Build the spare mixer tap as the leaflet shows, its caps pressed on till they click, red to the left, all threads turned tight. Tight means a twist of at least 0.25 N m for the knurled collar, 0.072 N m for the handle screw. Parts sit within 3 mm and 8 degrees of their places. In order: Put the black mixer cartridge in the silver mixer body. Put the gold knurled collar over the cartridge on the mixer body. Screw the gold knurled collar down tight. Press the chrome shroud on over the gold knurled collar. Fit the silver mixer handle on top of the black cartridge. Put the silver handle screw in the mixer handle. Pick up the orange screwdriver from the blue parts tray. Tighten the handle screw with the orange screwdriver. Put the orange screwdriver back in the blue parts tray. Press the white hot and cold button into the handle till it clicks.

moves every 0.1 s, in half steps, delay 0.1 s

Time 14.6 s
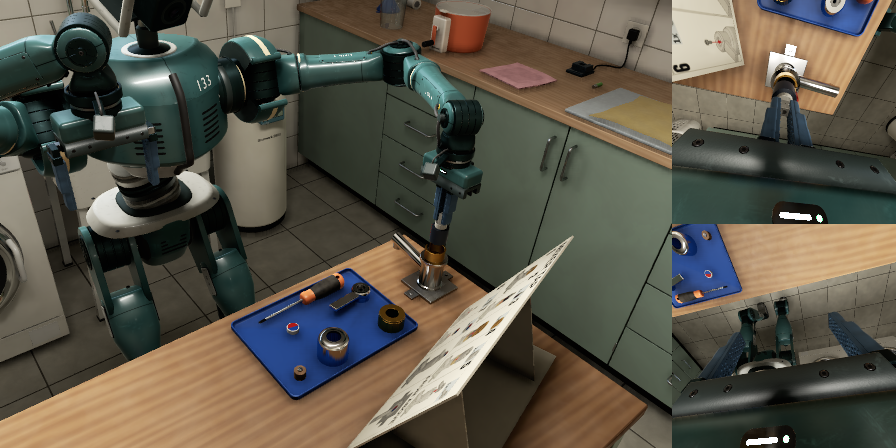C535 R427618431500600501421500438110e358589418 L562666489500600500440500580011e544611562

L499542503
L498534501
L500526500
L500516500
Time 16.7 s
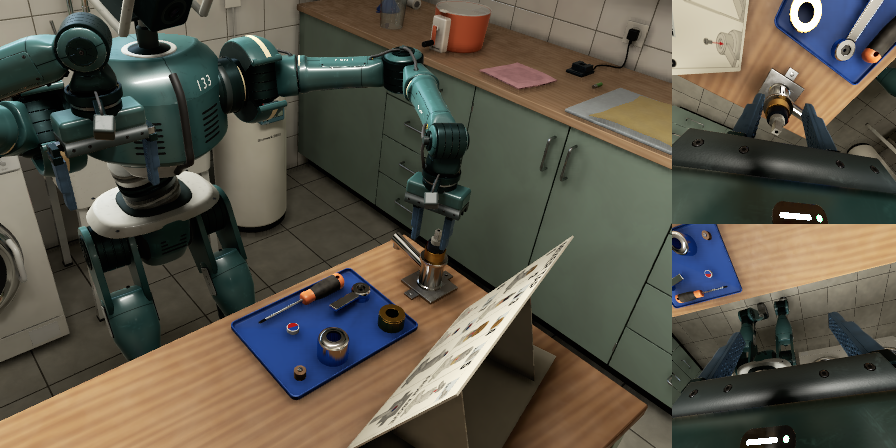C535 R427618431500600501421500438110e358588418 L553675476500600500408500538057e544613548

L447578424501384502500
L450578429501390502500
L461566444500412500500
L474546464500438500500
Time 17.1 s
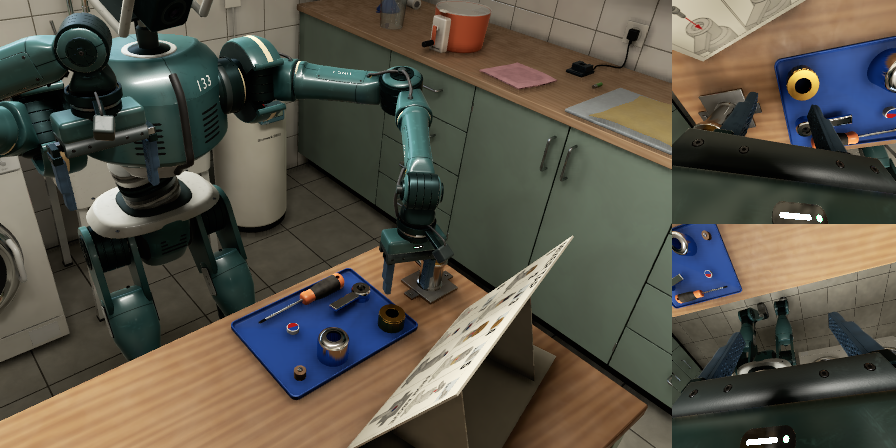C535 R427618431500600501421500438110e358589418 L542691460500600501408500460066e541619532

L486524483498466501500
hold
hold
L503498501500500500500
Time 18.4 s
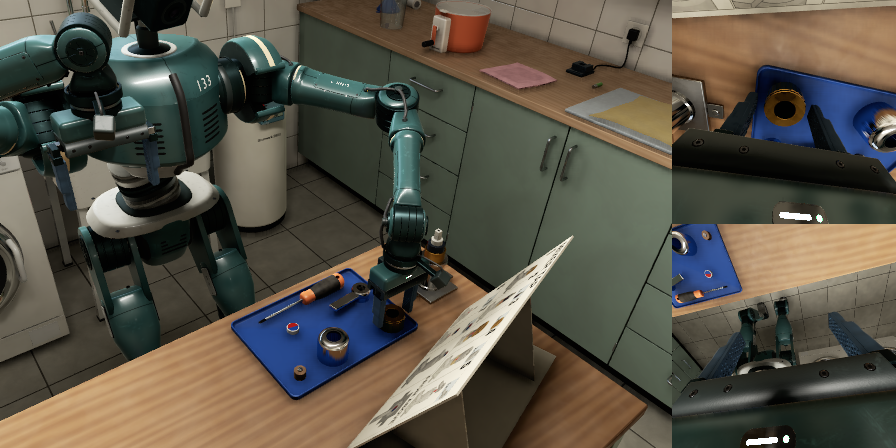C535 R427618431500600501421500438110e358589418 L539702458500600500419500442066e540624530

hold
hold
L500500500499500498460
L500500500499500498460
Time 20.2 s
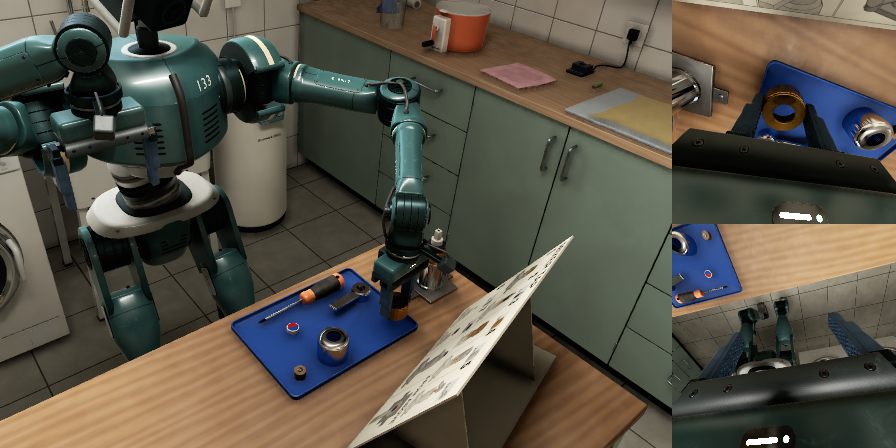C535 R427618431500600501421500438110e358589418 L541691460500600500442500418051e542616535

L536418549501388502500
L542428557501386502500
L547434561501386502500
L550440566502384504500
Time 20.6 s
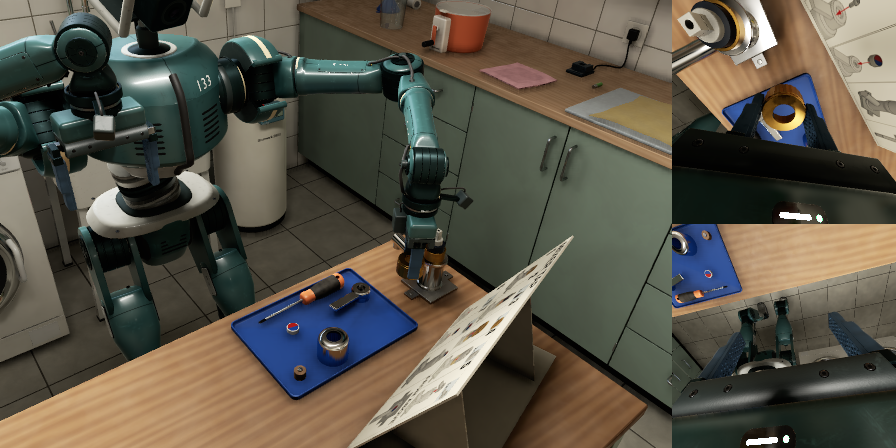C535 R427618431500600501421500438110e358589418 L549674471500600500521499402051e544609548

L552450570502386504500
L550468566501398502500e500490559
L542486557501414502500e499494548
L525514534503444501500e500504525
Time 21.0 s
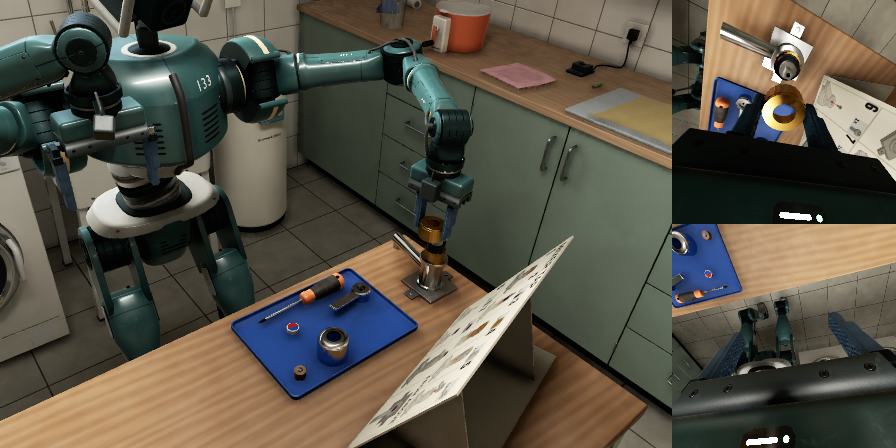C535 R427618431500600501421500438110e358588418 L559665485500600499584500446051e544607561

L512538514502472499500e501510506
L504550503502490499500
L502544499
L500526500
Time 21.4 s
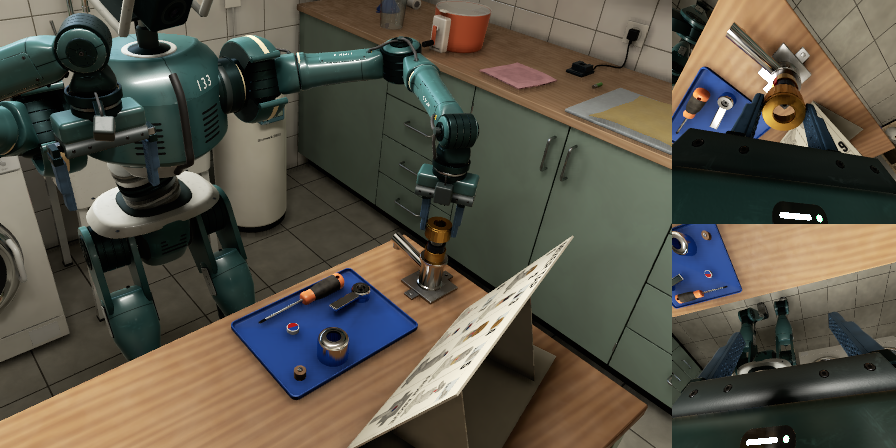C535 R427618431500600501421500438110e358589418 L562673489500600501593500464051e544610561

hold
hold
hold
L501508502
L501518502
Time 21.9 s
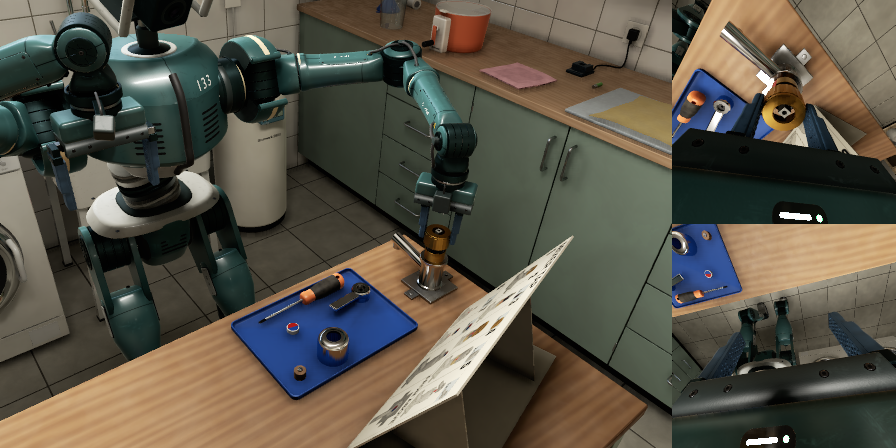C535 R427618431500600501421500438110e358589418 L562675489500600500593500464051e544610561

L501520502
L500516500
L500514500
L500516500
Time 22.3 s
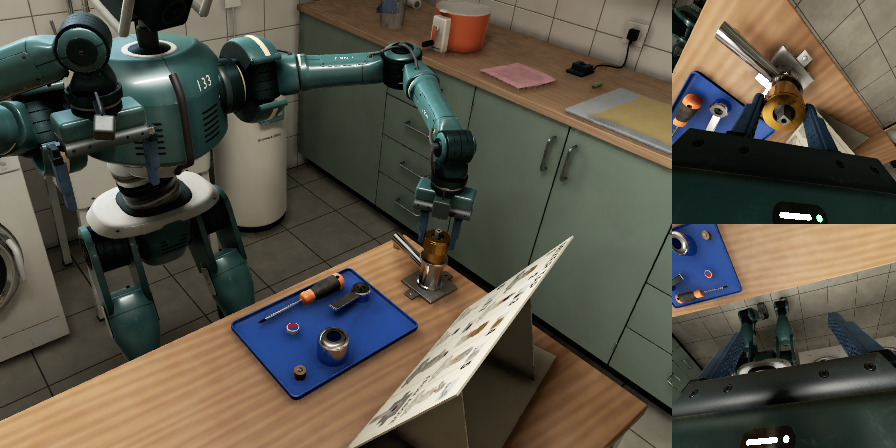C535 R427618431500600501421500438110e358588418 L562678489500600500593500464051e544612561

L500518500
hold
L501516502
hold
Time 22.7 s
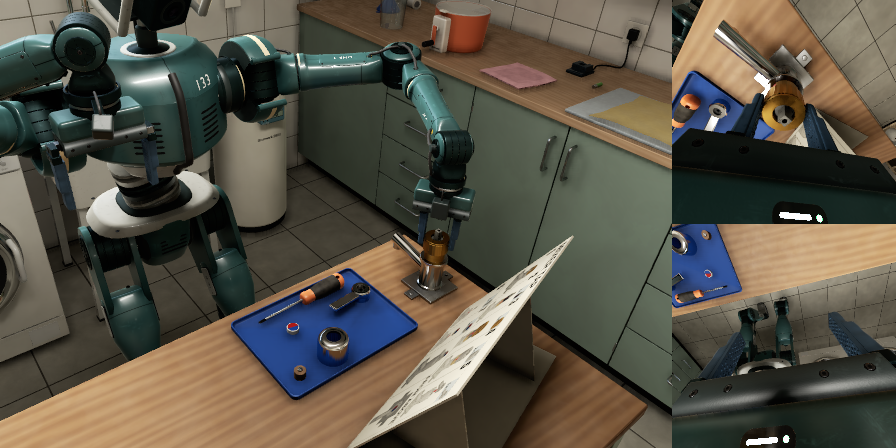C535 R427618431500600501421500438110e358589418 L562679489501600500593499464051e544612561

L501514502
L501506502
L501498502
L502498504
hold
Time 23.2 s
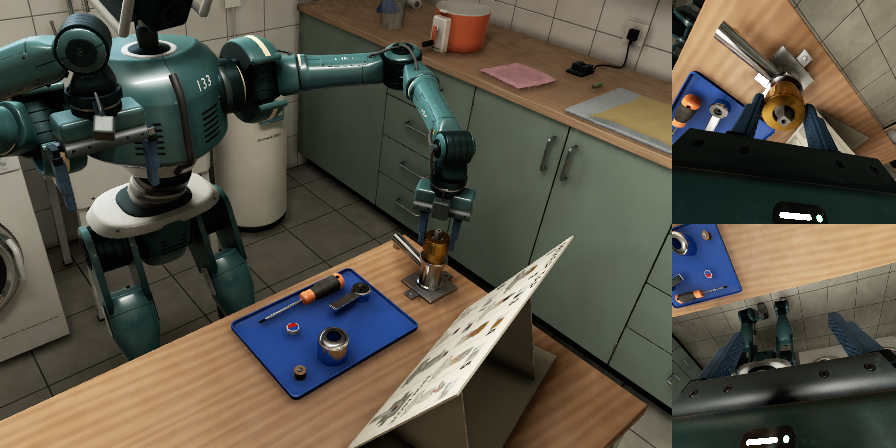C535 R428618431500600501421500438110e358589418 L562679489500600500593500464051e544612561

L501500502
L500504500
L500508500
L500508500
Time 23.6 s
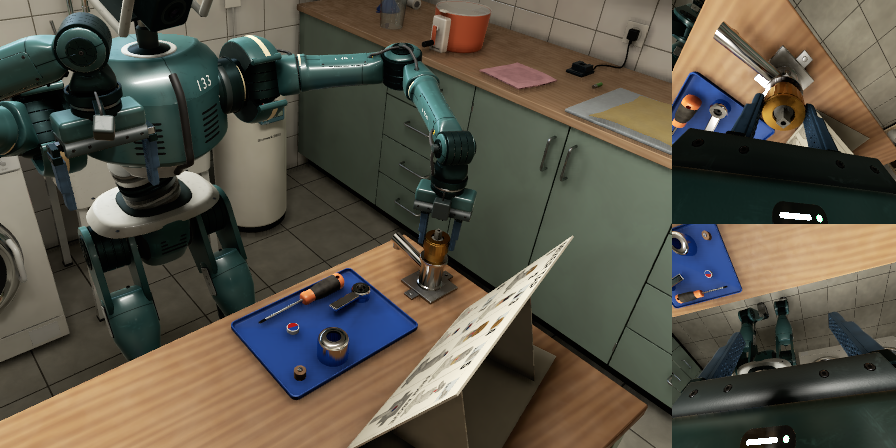C535 R427618431500600501421500438110e358589418 L562679489500600500593500464051e544612561

hold
hold
hold
L501502502
hold
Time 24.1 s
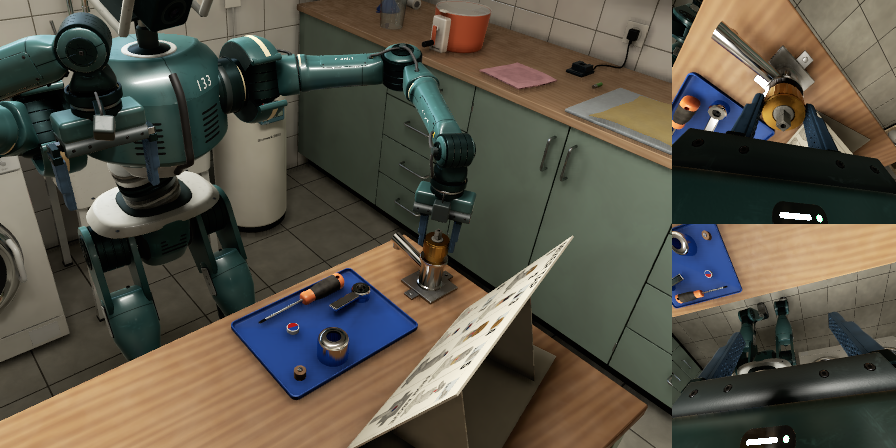C535 R427618431500600501421500438110e358589418 L562680489500600500593500464051e544612561

L501502502
hold
hold
L500502500499546498505
L500502500499594498500
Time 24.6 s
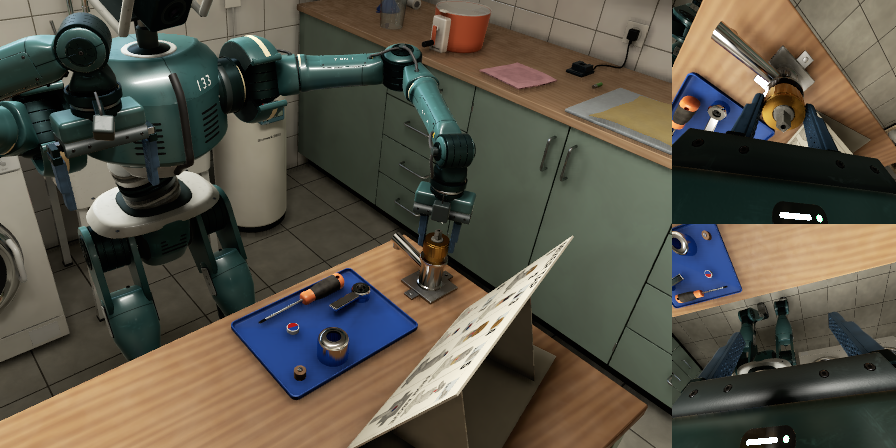C535 R427618431500600501421500438110e358589418 L562680489500600500588500453051e544613561

L500502500498616496500e500498500
L500502500498618496500
L500502500498618496500
L500502500498618496500
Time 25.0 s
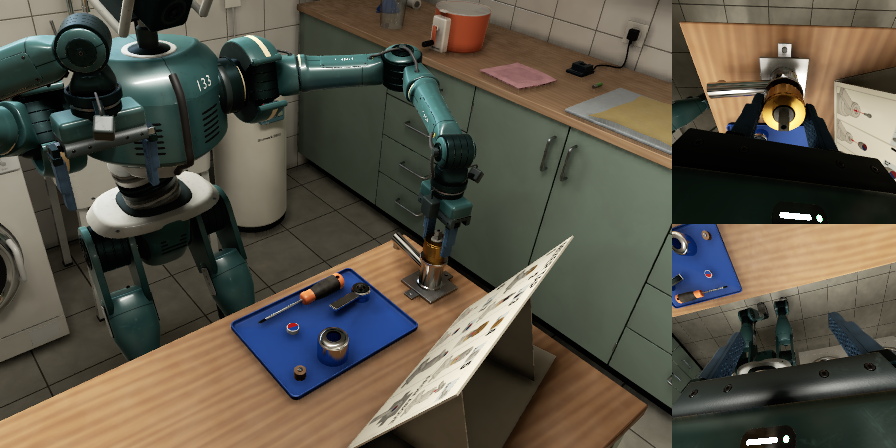C535 R427618431500600501421500438110e358589418 L562680489500600501522501402052e544613561

L500502500496618497500
L500502500497618499500
L498502501497620499500e499500507
L498502501497618499500
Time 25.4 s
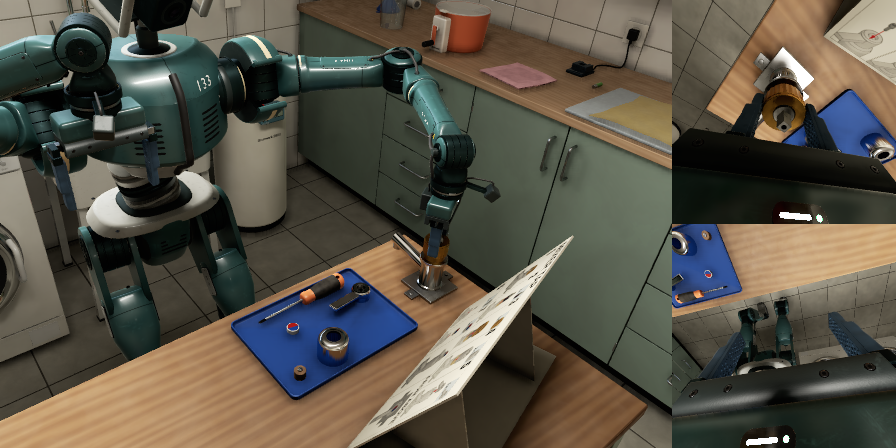C535 R427618431500600501421500438110e358588418 L562681489500600501440501420052e544614561

L498502501497618499500
L498502501499618498500
L499502503499618498500e500498500
L499502503499618498500
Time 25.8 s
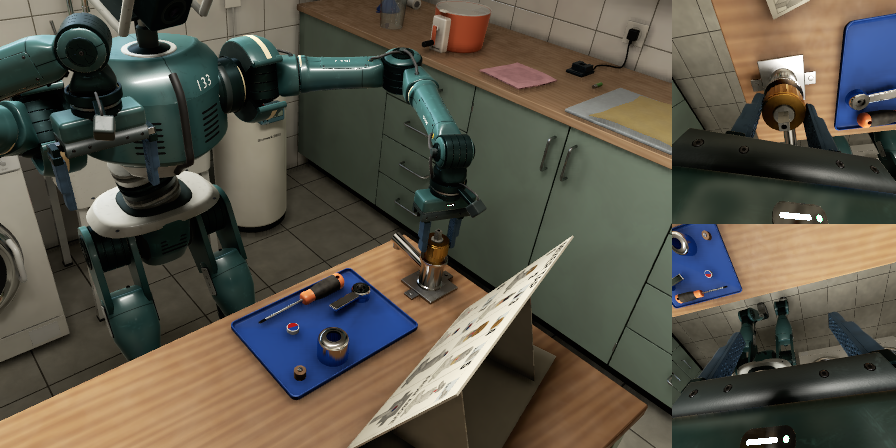C535 R427618431500600501421500438110e358589418 L562681489500600500400500494052e544614561

L501502502499618498500
L501502502501616497500
L501502502500618496500
L501502502498618496500e500500504
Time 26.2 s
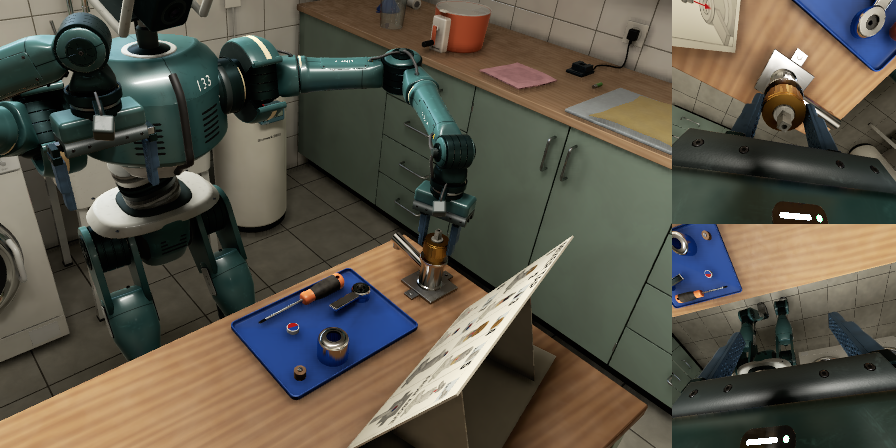C535 R427618431500600501421500438110e358589418 L562681489500600500430500572052e545615561

L501502502498618496500
L501502502498618496500
L501502502498618496500
L501502502497618499500e499496503
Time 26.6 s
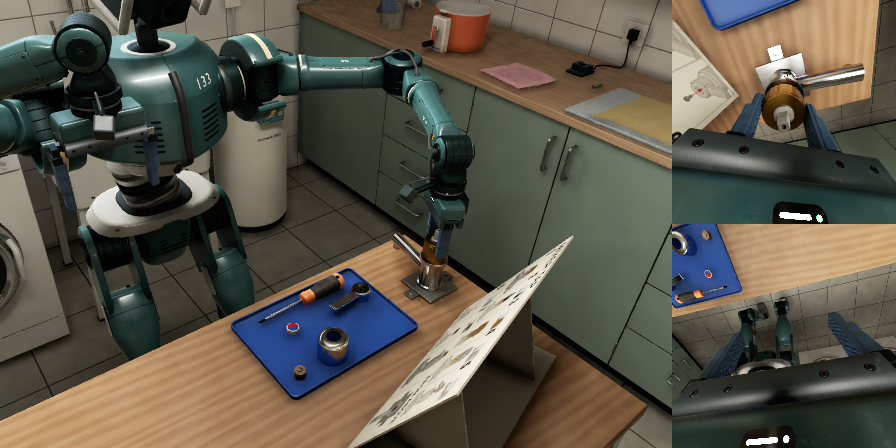C535 R427618431500600501421500438110e358588418 L562681489500600501509499600052e545615561

L501502502497618499500
L501502502497612499500
L501500502497572499500
hold
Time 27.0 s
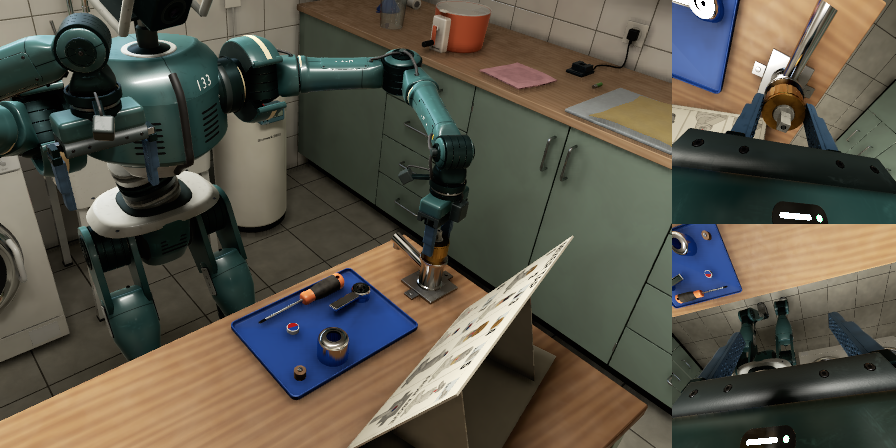C535 R427618431500600501421500438110e358588418 L562681489500600500573500568052e545615562

hold
L500500500500500500500
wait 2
L501502502498500501515
hold
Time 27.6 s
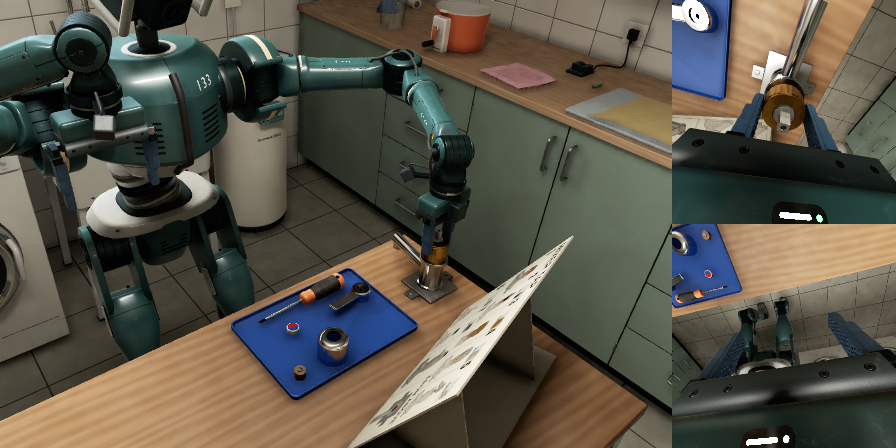C535 R427618431500600501421500438110e358588418 L562681489500600500575500567053e545615562

hold
hold
L499500498500492500500
L499500498500452500500
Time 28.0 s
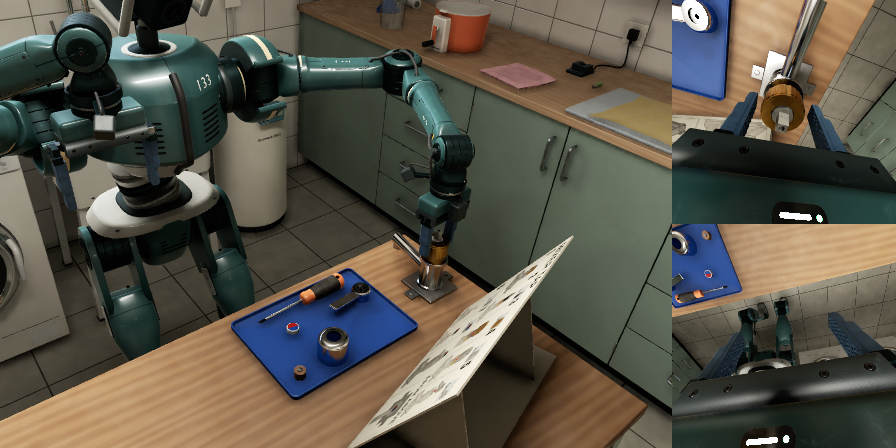C535 R427618431500600501421500438110e358588418 L562681489500600500573500568067e545615562

L497500499501410502500
L497500499501388502500
L499500498501386502500e500492496
L502498499501386502500
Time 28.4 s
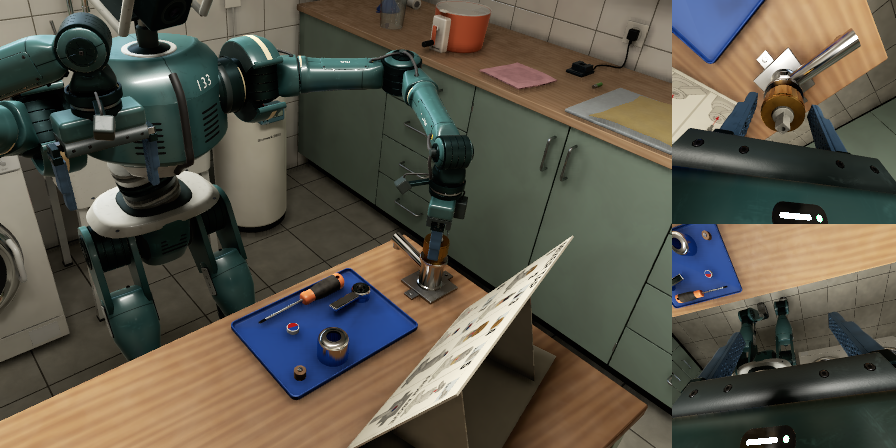C535 R427618431500600501421500438110e358588418 L561681489500600500509500600067e545615562

L500498500501384502500
L500500500499384503500
L500500500499384503500
L500500500501384502500
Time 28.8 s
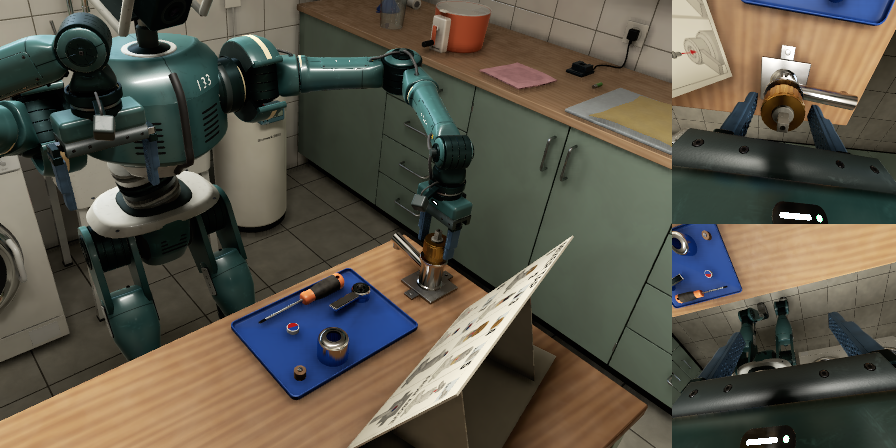C535 R427618431500600501421500438110e358588418 L562681489500600500431500572067e545615562

L500500500501384502500e499492498
L500500500501386502500
L500498500501386502500
L502500499501384502500
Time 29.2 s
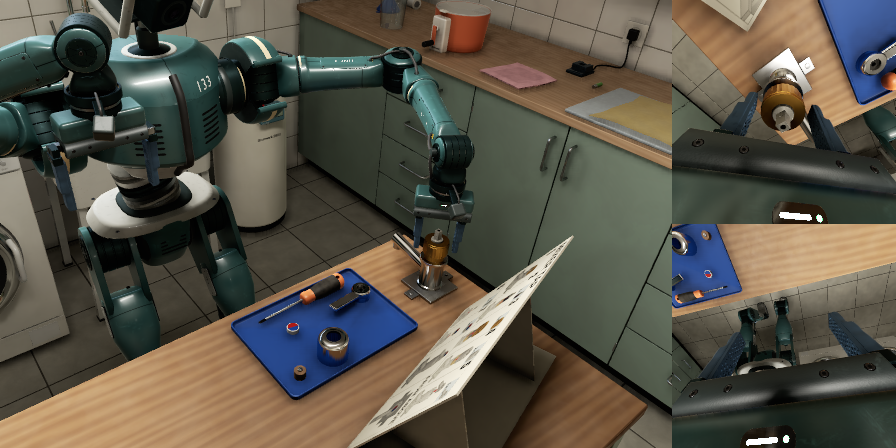C535 R427618431500600501421500438110e358589418 L561681489500600500400500496067e544614562

L502502499501384502500
L500500500501384502500
L500500500501384502500e499492503
L500500500501384502500
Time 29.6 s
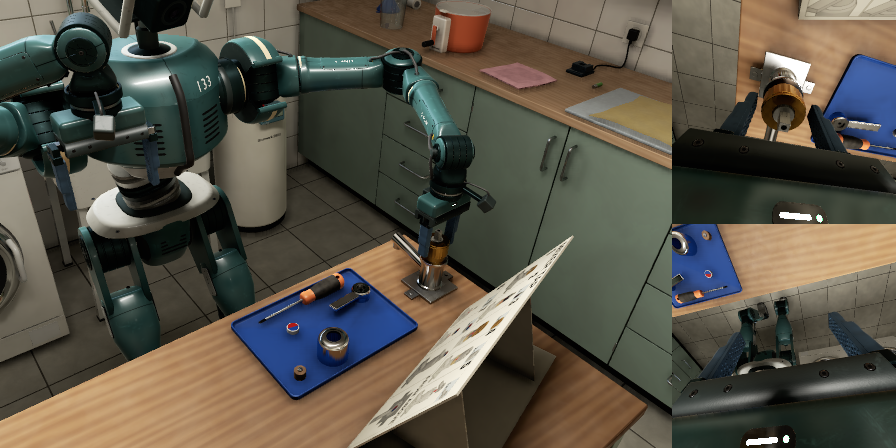C535 R427618431500600501421500438110e358588418 L562681489500600500437500423067e544614561

L500500500501384502500
L500502500501384502500
L500500500501386502500
L500500500501384502500e499492498
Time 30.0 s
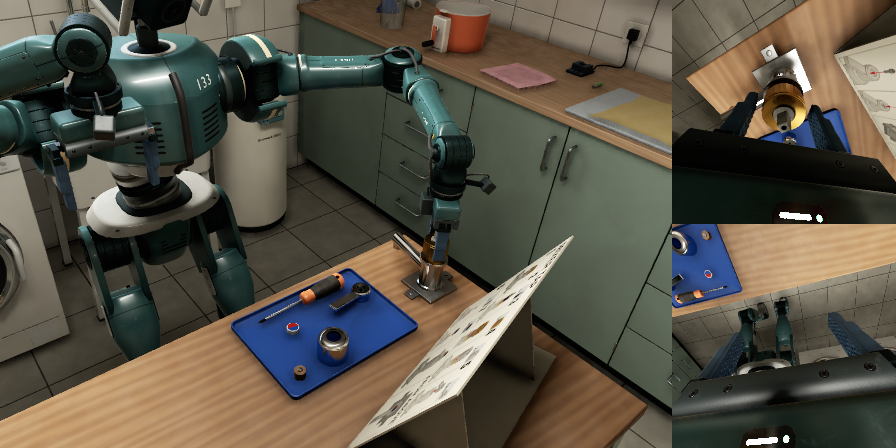C535 R427618431500600501421500438110e358588418 L562681489500600500516500401067e545614561

L501500502501384502500
L500498500501384502500
L498500501501392502482
L498500501500432500500
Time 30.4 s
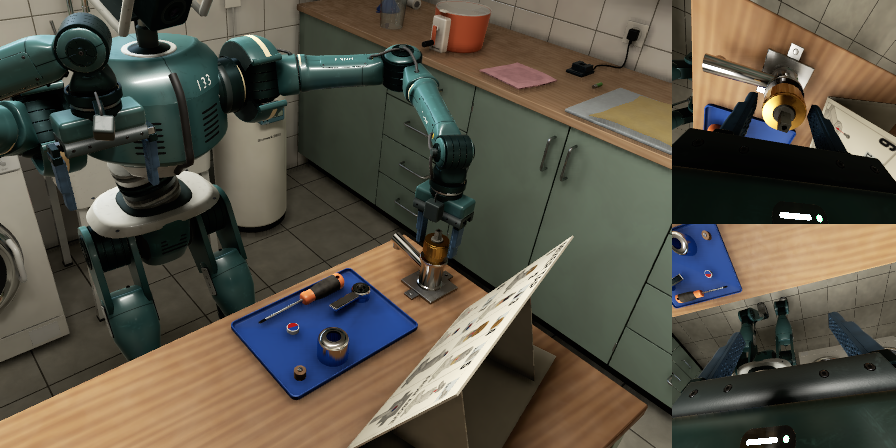C535 R427618431500600501421500438110e358588418 L562681489500600500584500445065e544613561

L500500500500474500500
hold
L498500501500508500495
L498500501500546500500
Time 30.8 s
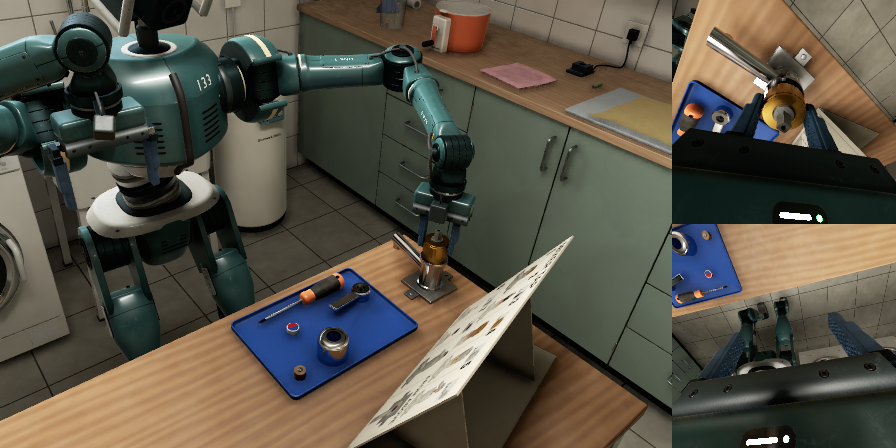C535 R427618431500600501421500438110e358588418 L562681489500600500589500454052e544613561

L498500501500588500500
L498500501499610498500e500498500
L498500501499614498500
L500500500498612496500
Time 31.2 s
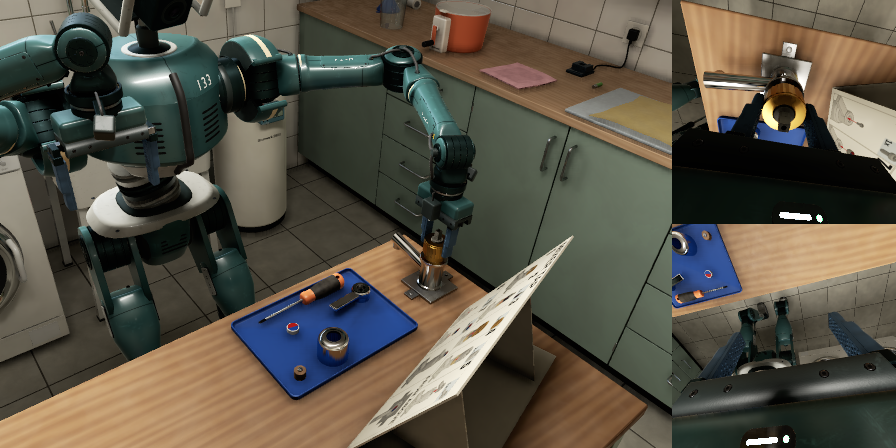C535 R427618431500600501421500438110e358588418 L562681489499600500538500407052e544613561

L500500500498614496500
L500500500498614496500
L500500500496612497500e500500504
L500500500497610499500
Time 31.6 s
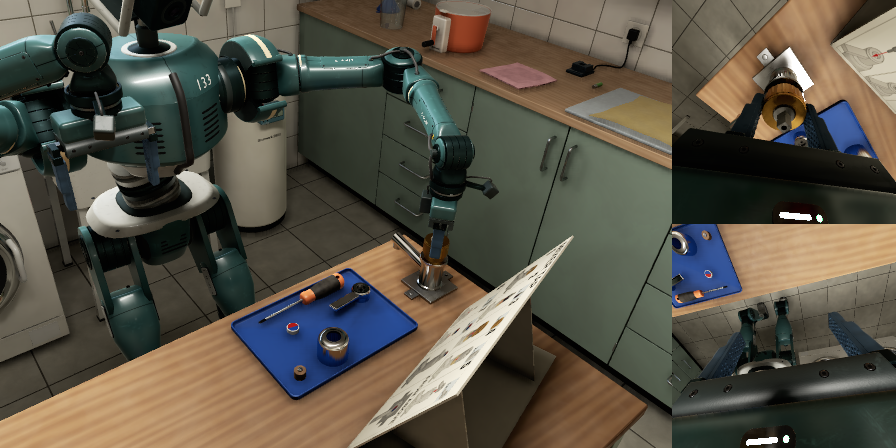C535 R427618431500600501421500438110e358588418 L562681489500600501457501410052e545614561

L500500500497610499500
L500500500497612499500
L500500500497612499500e500500500
L497500499499612498500
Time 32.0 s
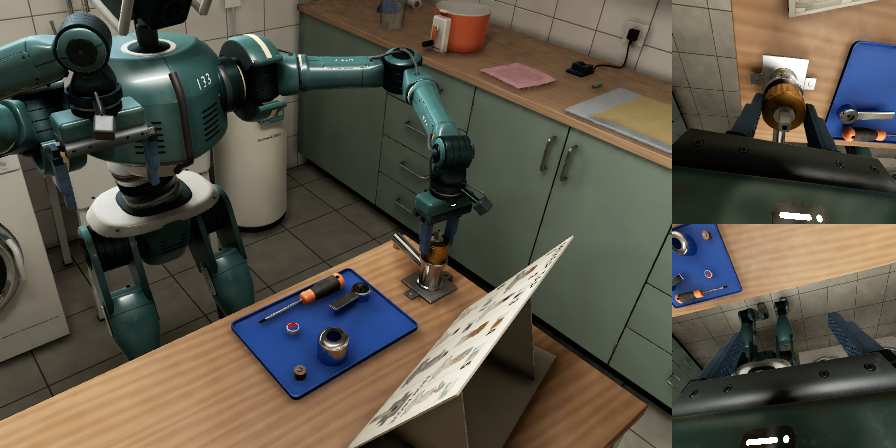C535 R427618431500600501421500438110e358588418 L562681489500600500405500469052e544614562

L497500499499612498500
L497500499499612498500
L498500501499612498500
L498500501499612498500e500498500
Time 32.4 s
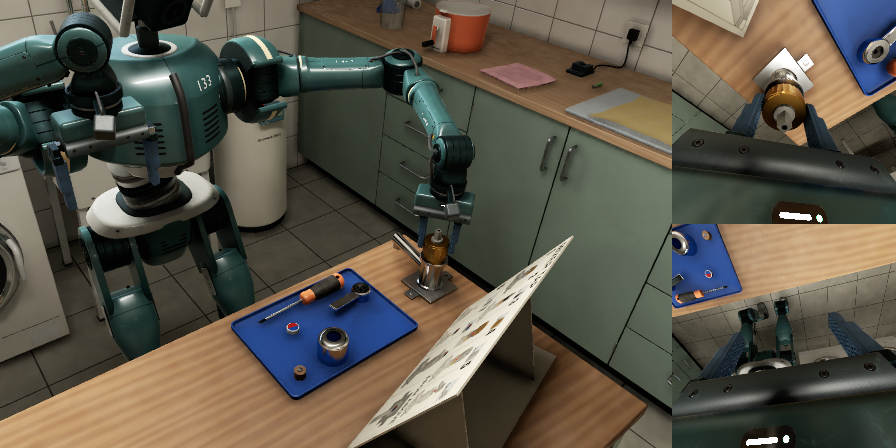C535 R427618431500600501421500438110e358589418 L562681489500600500413500549052e545615562

L497500499498612496500
L497500499498612496500
L497500499498604496500
L498500501499566498500
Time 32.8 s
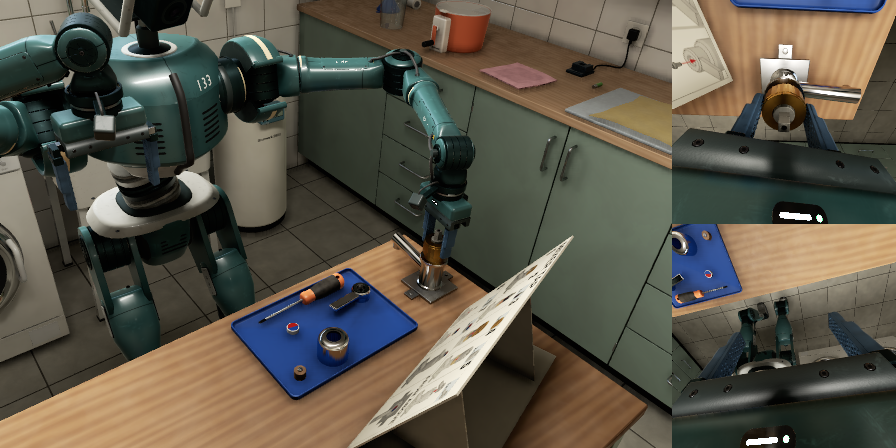C535 R428618431500600501421500438110e358588418 L562681489500600500473500596052e545615561

L498500501497526499500
hold
hold
L497500499498500501514
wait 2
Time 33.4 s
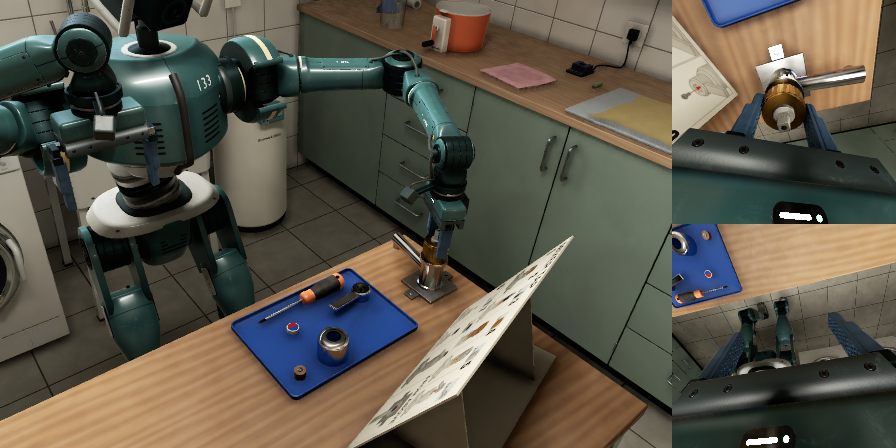C535 R427618431500600501421500438110e358588418 L562681489500600500485500599052e545616561

hold
hold
hold
hold
hold
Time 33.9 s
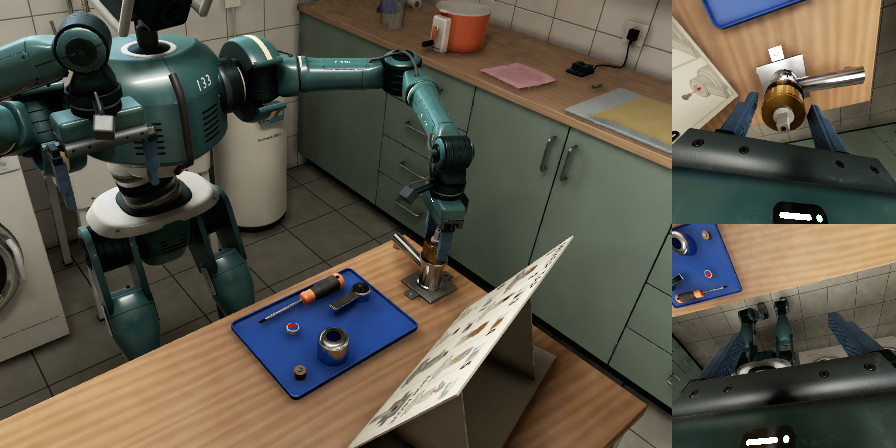C535 R427618431500600501421500438110e358588418 L561681489500600500485500599066e545616562

L500500500500492500500
L500500500500454500500e500494500
L500500500501414502500
L499500498501396502500
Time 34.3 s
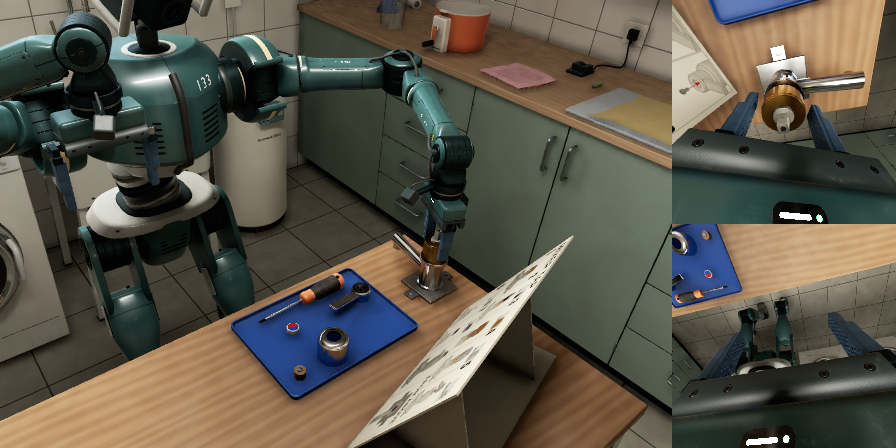C535 R427618431500600501421500438110e358588418 L562681489500600500463500593066e545615562

L499502498501392502500
L500500500501390502500e500494496
L501498502501388502500
L500498500501390502500
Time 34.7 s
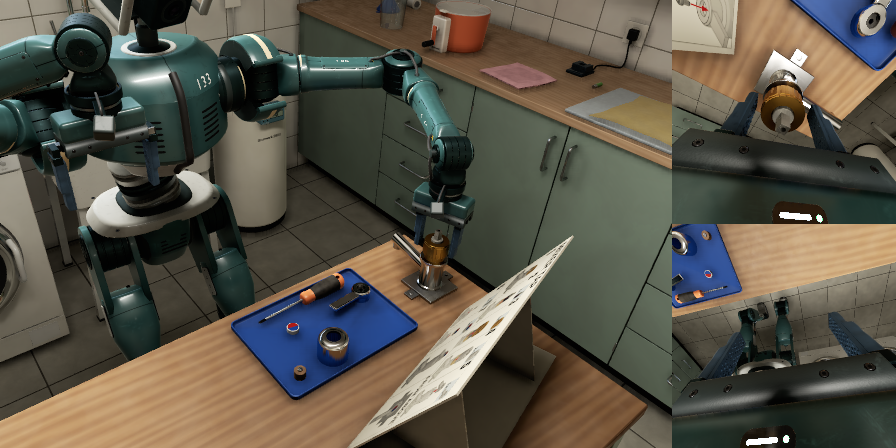C535 R427618431500600501421500438110e358589418 L562681489500600500408500539066e545614561

L500500500501390502500
L500502500501390502500
L500500500500390500500
L500500500501390502500e499490498
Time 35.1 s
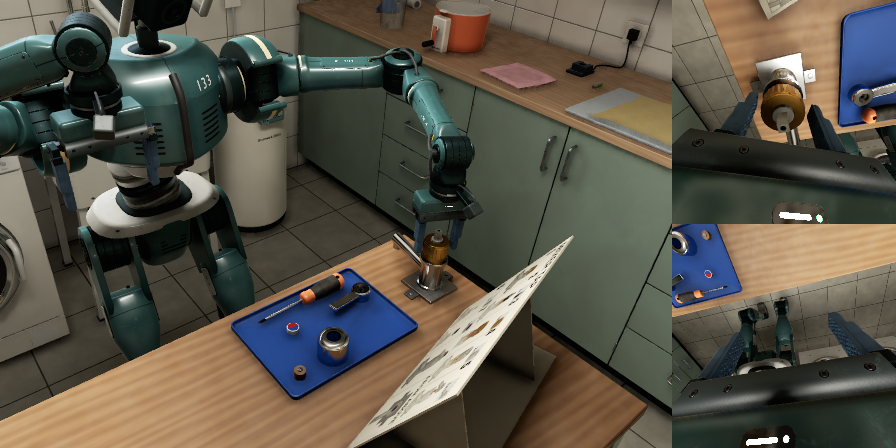C535 R427618431500600501421500438110e358588418 L561681489500600500408500460066e545615562

L500500500501392502500
L502498499501392502500
L500500500501390502500
L500500500501390502500
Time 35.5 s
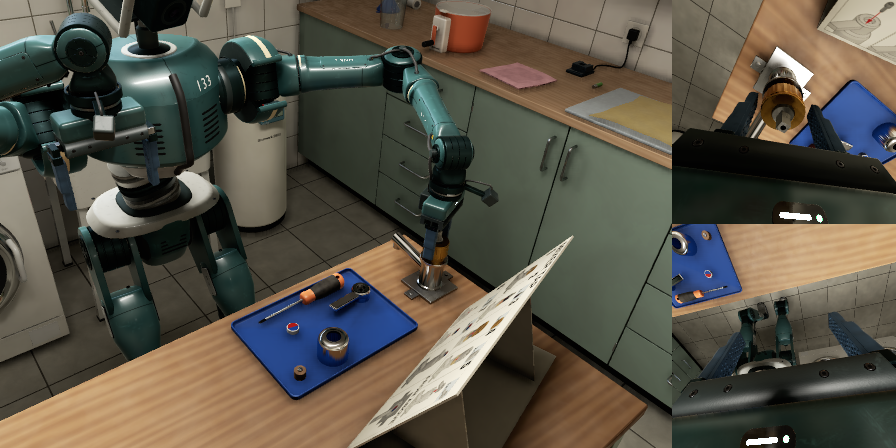C535 R427618431500600501421500438110e358589418 L562681489500600500465500406066e544614561

L500500500501390502500
L500500500501390502500
L500500500500398500483e500496500
L500500500500434500500
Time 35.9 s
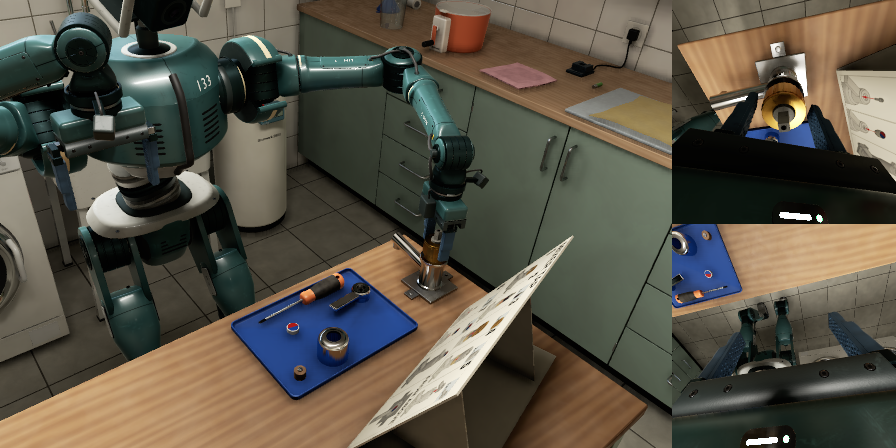C535 R427618431500600501421500438110e358588418 L562681489500600500543500410066e544613561

hold
hold
L500500500500508500495
L500502500500546500500
